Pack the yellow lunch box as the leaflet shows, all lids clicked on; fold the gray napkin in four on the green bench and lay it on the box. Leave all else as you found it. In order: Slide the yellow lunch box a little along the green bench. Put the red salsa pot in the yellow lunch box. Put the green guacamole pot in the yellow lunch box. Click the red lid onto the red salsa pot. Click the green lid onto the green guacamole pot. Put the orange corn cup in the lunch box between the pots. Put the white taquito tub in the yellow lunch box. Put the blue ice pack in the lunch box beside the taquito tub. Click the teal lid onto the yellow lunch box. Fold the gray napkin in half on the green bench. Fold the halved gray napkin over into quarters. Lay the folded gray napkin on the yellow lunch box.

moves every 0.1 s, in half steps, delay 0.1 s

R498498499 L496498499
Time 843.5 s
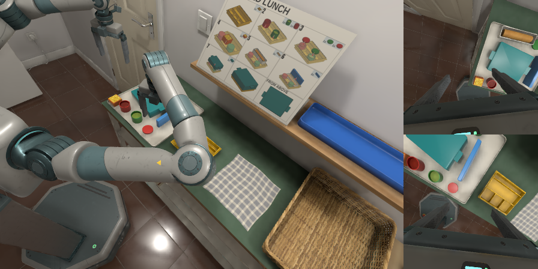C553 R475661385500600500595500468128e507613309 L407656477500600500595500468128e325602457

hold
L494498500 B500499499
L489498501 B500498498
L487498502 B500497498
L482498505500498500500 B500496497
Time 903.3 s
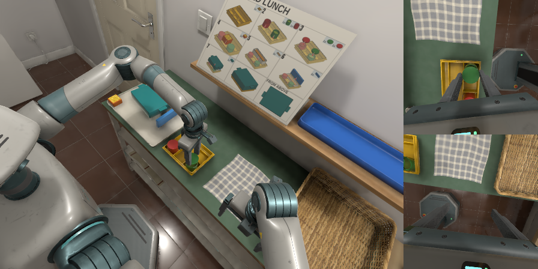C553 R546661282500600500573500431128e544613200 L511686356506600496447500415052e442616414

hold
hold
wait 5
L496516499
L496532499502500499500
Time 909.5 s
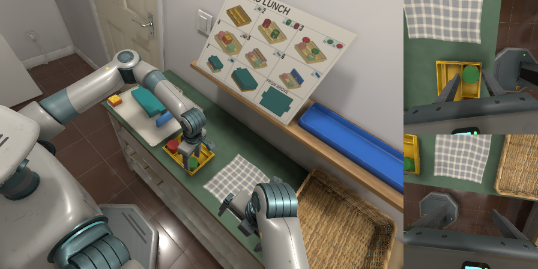C553 R546661282500600500573500431128e544613200 L511692356507600497446501416067e443620414

L437440553502504501500
L410462574501504502500
L396482589501504502500
L388492595501504502500e387500574
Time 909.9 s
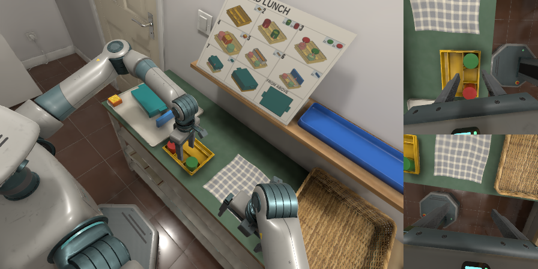C553 R546661282500600500573500431128e544613200 L502684364506600498445501417067e435614420

L386496594501506502500e380502572
L386498594e376502564
L384498594501504504500
L383500596501504504500
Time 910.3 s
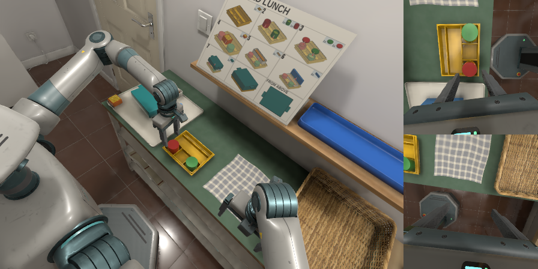C553 R546661282500600500573500431128e544613200 L484683379506600498443502418067e416614432

L383500596501504504500
L385500596501506502500
L386498594e360516531
L386498594501504502500e358516524
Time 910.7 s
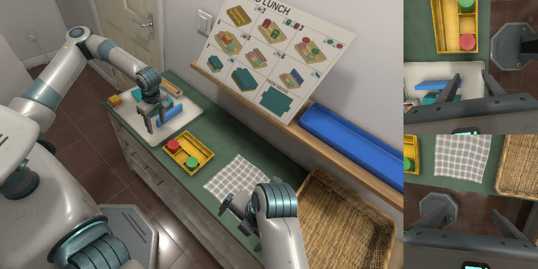C553 R546661282500600500573500431128e544613200 L466683395504600498441501420067e394617440

L386498594501504502500e358518516
L384500594501506502500e360522508
L385500596501506502500e363524500
L385498596
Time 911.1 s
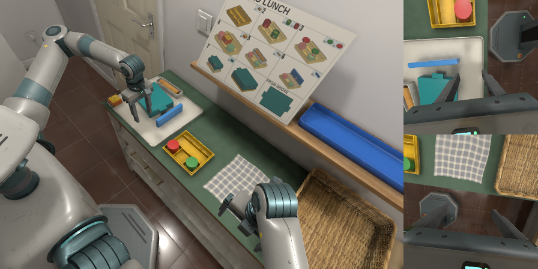C553 R546661282500600500573500431128e544613200 L449683410503600498438501421067e371620444

L385498596503504503500
L385498596503504503500
L386498594503504505500
L386500594501504504500
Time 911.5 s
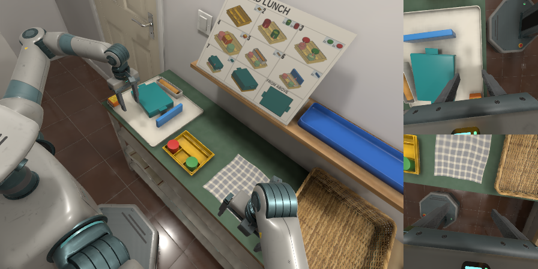C553 R546661282500600500573500431128e544613200 L431683426502600499436501423067e349624442

L386500592501504502500e393524467
L394504588501504502500e405518467
L405506577501504502500
L425510560
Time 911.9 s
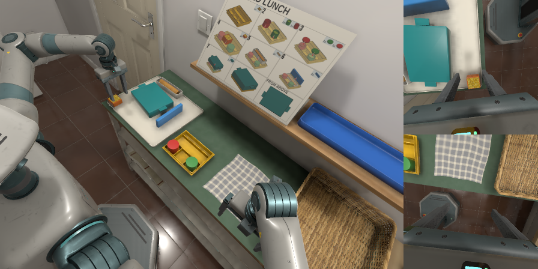C553 R546661282500600500573500431128e544613200 L414684440501600499435500424067e331628437

L446516543
L468516526
hold
L493504504502500501500
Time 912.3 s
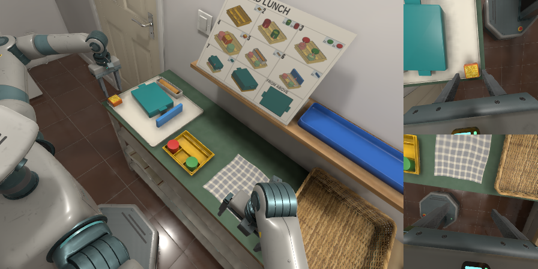C553 R546661282500600500573500431128e544613200 L405686447500600499434500425067e323631434

hold
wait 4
L501498498
hold
hold
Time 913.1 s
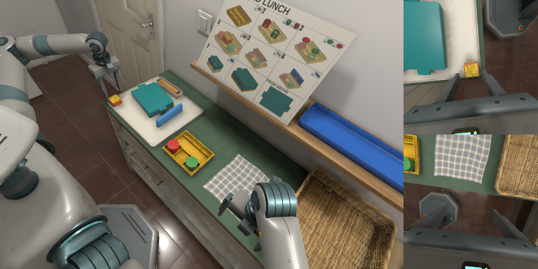C553 R546661282500600500573500431128e544613200 L405687448500600500434500425067e322631434

L501498498
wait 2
L499528496500500500508
L497554495
L497566495
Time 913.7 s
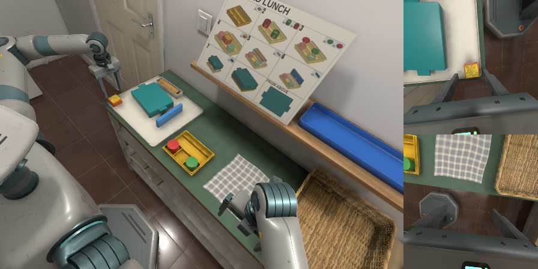C553 R546661282500600500573500431128e544613200 L405688447500600500434500425075e322632434

L497558497
L499536498
L499518498
hold
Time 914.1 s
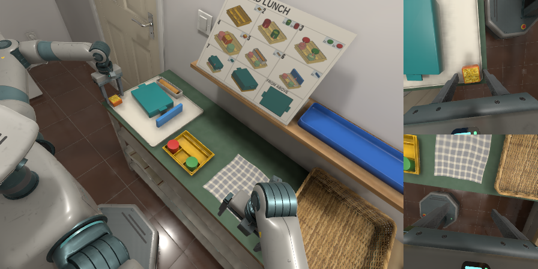C553 R546661283500600500573500431128e544613200 L405697447500600500434500425075e321635434

hold
hold
hold
L498498499500500500474
hold
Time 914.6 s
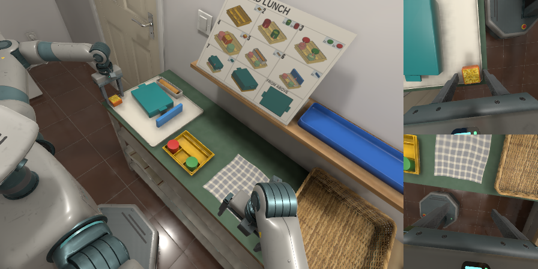C553 R546661282500600500573500431128e544613200 L405698447500600500434500425075e321635434

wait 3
L499496498
L501476498
L504442495
L517414484
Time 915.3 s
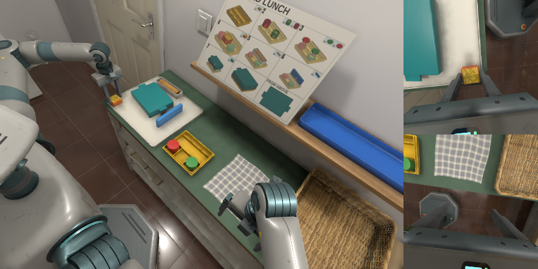C553 R546661283500600500573500431128e544613200 L405697447500600500434500425054e321635434

L541402464e549456518
L567416440
L588442423499502502500
L602470411
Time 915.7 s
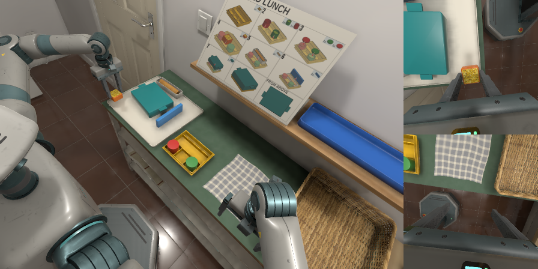C553 R546661282500600500573500431128e544613200 L410684443500600500434500425054e327629436

L608486406500502500500
L611494403e623466529
L611498403e628470524
L611500401e634466517
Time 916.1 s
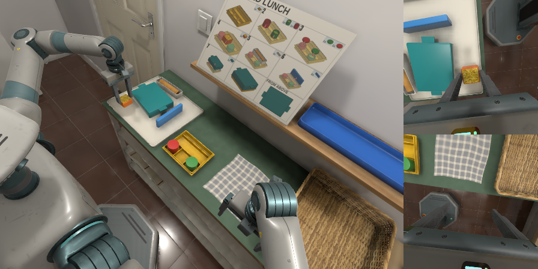C553 R546661283500600500573500431128e544613200 L427680429499600501433500425054e344624441

L611500403498502499500
L611500403
L611498403
L611498403
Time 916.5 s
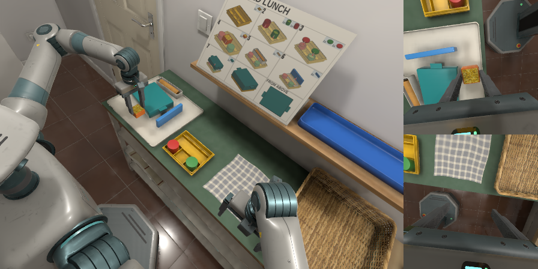C553 R546661282500600500573500431128e544613200 L445680413499600500433500426054e366619443

L611498403e647478479
L611500403501502498500e646476471
L611498403
L611498403
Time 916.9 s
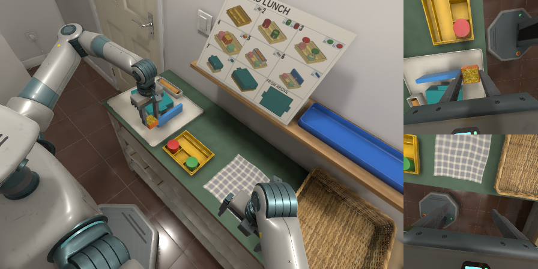C553 R546661282500600500573500431128e544613200 L463680398499600500433499426054e390615441

L611498403
L609500402
L608500404499502498500e631492433
L600502410
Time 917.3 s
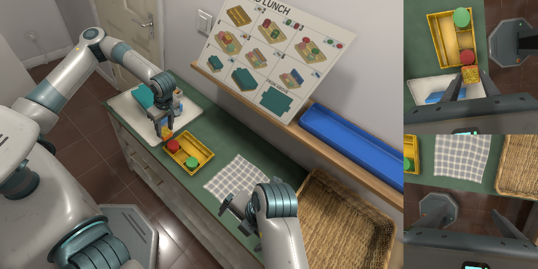C553 R546661282500600500573500431128e544613200 L481680383499600500432500427054e413613433

L589506421
L570510437
L547516457
L528514475
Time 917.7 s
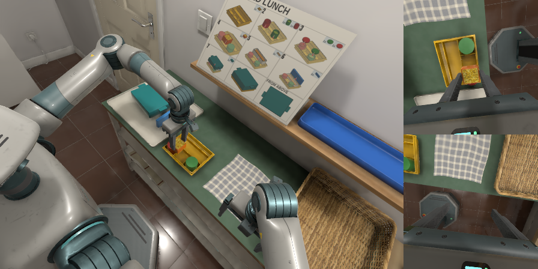C553 R546661282500600500573500431128e544613200 L496681370499600500431499427054e430612423

hold
L504502495
hold
hold
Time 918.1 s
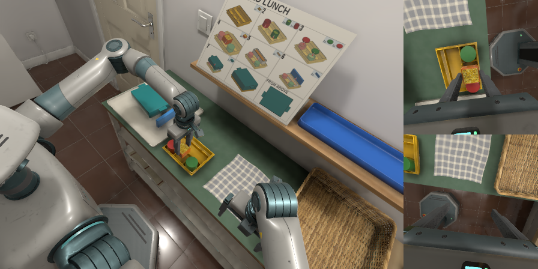C553 R546661282500600500573500431128e544613200 L500683366500600500431500427054e434614420

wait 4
L496498501
hold
hold
L496498501
hold
hold
hold
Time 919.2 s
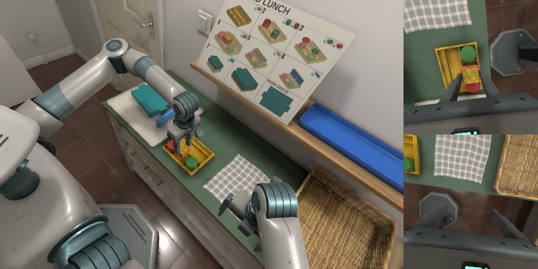C553 R546661282500600500573500431128e544613200 L500684366500600500431500427054e434614420

hold
L498522499
L500544500
L500554500
L500550500
L498542499
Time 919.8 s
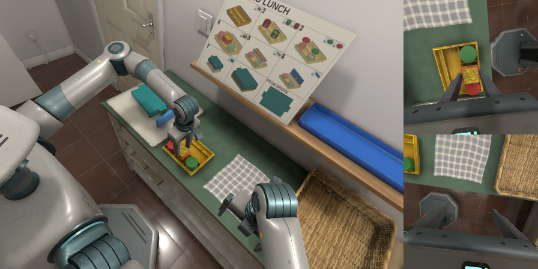C553 R546661282500600500573500431128e544613200 L500689367500600500431500427054e435617421

L498538499e506520500
L496530499
L498524499
hold
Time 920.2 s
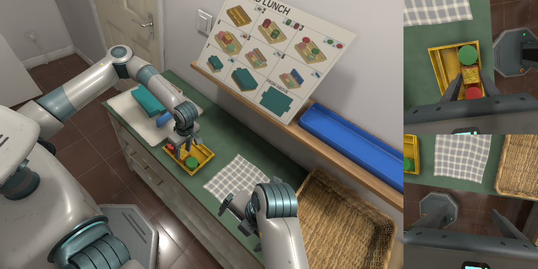C553 R546661282500600500573500431128e544613200 L500695366500600500431500427054e435621421

hold
hold
hold
L496498499500500500514
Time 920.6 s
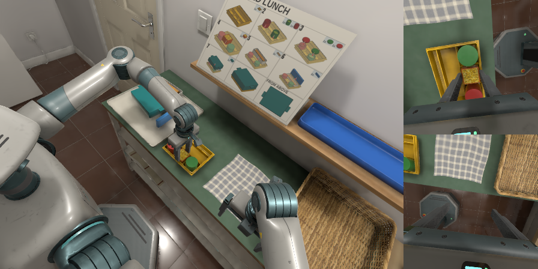C553 R546661282500600500573500431128e544613200 L500697366500600500431500427054e436622421

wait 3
L498498501
hold
L498490501
L496460505
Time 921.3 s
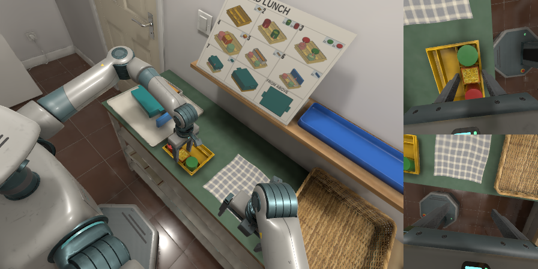C553 R546661282500600500573500431128e544613200 L500697366500600500431500427068e436622421

L494426515500498500500
L486412548
L478418583
L469444616500498500500e425480545
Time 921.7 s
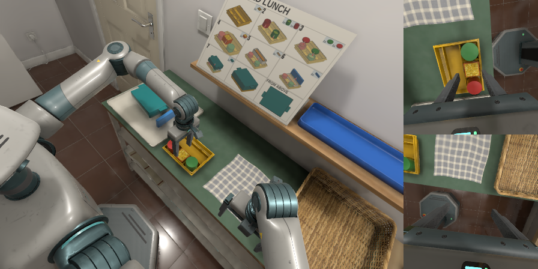C553 R546661282500600500573500431128e544613200 L499687370500600500432500427068e433617422

L466468636e417492549
L463486643500498500500
L462496647500498500500
L460498647502496501500
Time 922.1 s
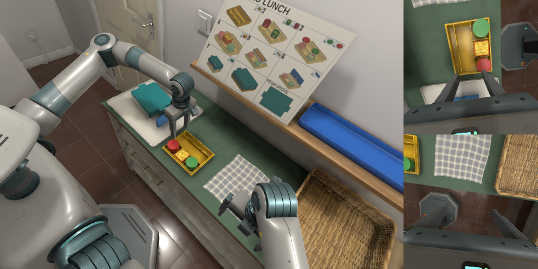C553 R546661282500600500573500431128e544613200 L494682391500600499432499426068e420615430

L458498648
L452498647e422512534
L446498645502498499500e420512531
L447498643e426512527
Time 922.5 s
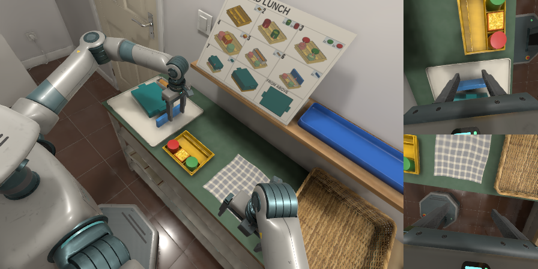C553 R546661282500600500573500431128e544613200 L488682415500600500434499425068e408618436

L451498644500498500500e440514520
L464498648500498500500e461514514
L474498651e479514509
L478498652502496501500e493512504
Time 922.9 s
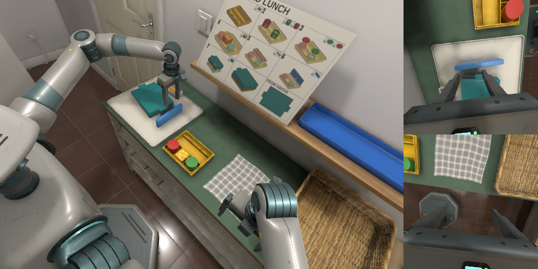C553 R546661282500600500573500431128e544613200 L482682438500600499434499425068e397620440

L474500651e499512502
L468500649e504512501
L465500646502498499500e508512500
L467504632502498499500e515512498
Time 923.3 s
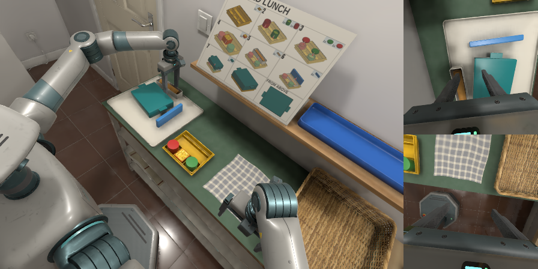C553 R546661282500600500573500431128e544613200 L479682459500600499435499424068e396622441

L470508612
L479514581
L485516552
L492512529
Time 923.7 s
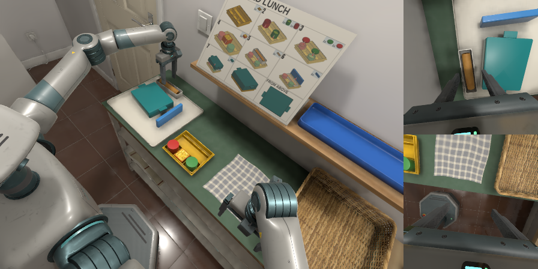C553 R546661282500600500573500431128e544613200 L474684479500600499436499423068e398623441

hold
hold
hold
hold
hold
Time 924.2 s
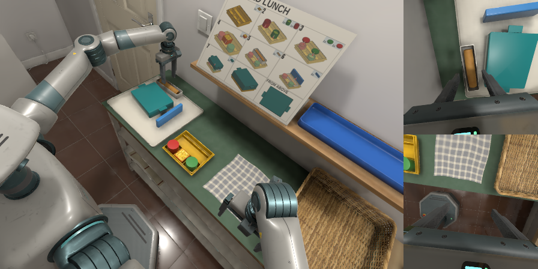C553 R546661282500600500573500431128e544613200 L473685482500600500436500423068e398625441

hold
L499498498
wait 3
L501528498
L502556499
L502570499
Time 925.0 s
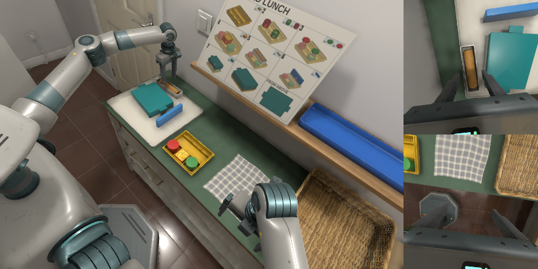C553 R546661282500600500573500431128e544613200 L474687481500600500436500423068e398625441

L500560500
L498538499500500500500
hold
hold
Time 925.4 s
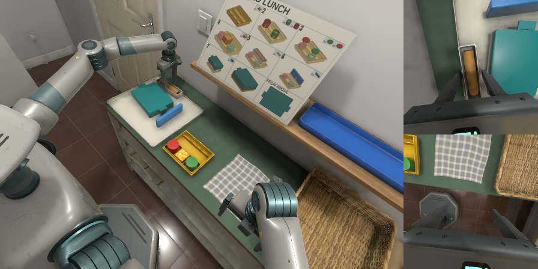C553 R546661282500600500573500431128e544613200 L474696481500600500436500423068e398630441

hold
hold
L498498499500500500478
hold
hold
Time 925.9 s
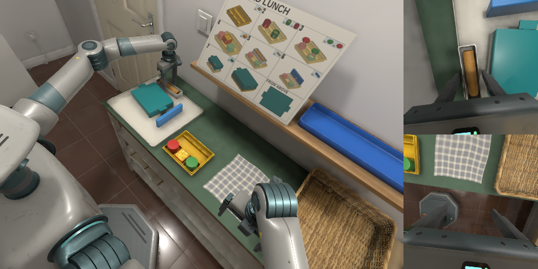C553 R546661282500600500573500431128e544613200 L474696481500600500436500423054e399631441

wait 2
L498496499
L499476498
L499442496e508470494
L504410480e509454492
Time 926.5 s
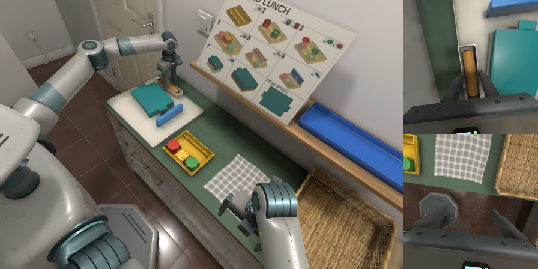C553 R546661282500600500573500431128e544613200 L474695481500600500436500423050e399631441

L512392458500502500500e510442488
L523402427e510448488
L533428399e507458490
L537458377500502500500e506472493
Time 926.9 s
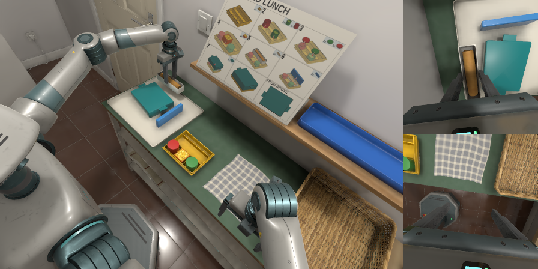C553 R546661282500600500573500431128e544613200 L477680474500600500436500424050e399622440

L538478367e510482494
L523490361498502499500e501490498
L500494361e487492502
L477498360498502499500e471494506
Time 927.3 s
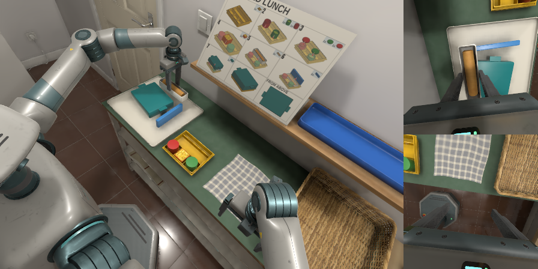C553 R546661282500600500573500431128e544613200 L482676454500600501435501424050e399618439

L461498360e465492507
L467498360e480492503
L490498360496502501500e510488494
L523498367
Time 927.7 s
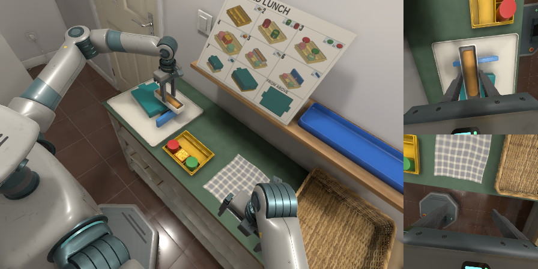C553 R546661282500600500573500431128e544613200 L478676432500600501434501425050e394616440

L560500378498502501500
L585500391
L601498400500502500500
L603498400e619490447
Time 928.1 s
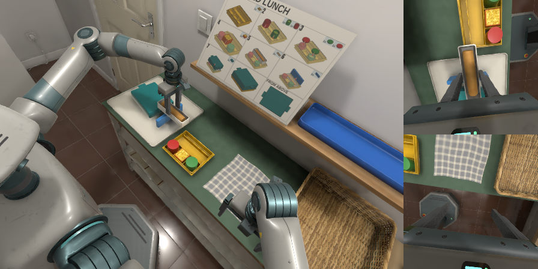C553 R546661282500600500573500431128e544613200 L487676413499600500434499425050e404615437

L597496394499504498500
L583498384
L568500376
L553508380501502498500
